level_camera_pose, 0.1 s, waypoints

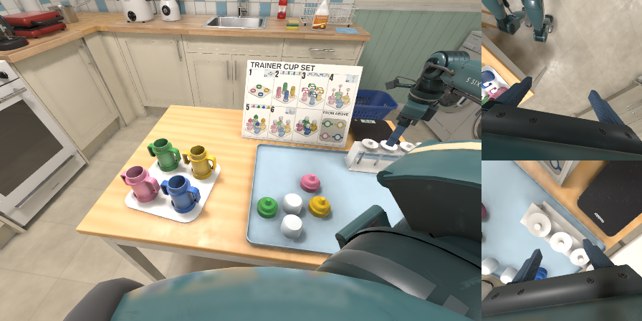R 485 378 487, 0 100 0, 70 1 72, 80. L -429 152 -73, 0 100 0, -85 0 -53, 110. Base. Head -32 45. Camera 524, 0 71 71, 100 0 0
R621594372500600500570501572080 L393538232500600500415500447110 B500500500 E500500

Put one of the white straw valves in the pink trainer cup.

R621596372500600500570500571040 E501500
